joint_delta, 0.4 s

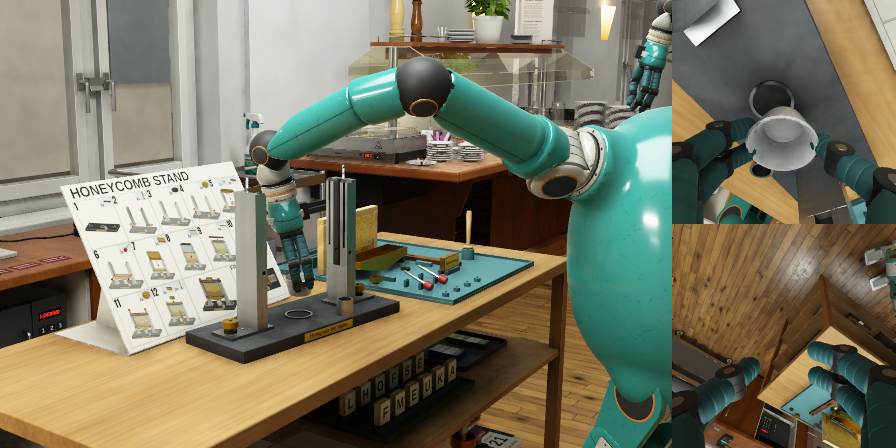R joints 128 93 -80 100 -63 97 62, 428 -320 366, 26 15 -95, -90 40 -18, 38, tips 0 -28 145, 12 27 147, -12 27 147. L joints 59 125 -86 84 -46 73 -50, 210 654 88, -4 -21 -98, 98 -22 1, 43, tips 0 30 145, 12 -30 146, -12 -30 146. Torso joints 470. Base. Camera -1176 1235 480, 89 -42 -19, -43 -90 0

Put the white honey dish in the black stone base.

R500500500500500500500501t500500500i500500500m500500500 L498497498500499495500485t500488497i500511498m500510498 B500500500
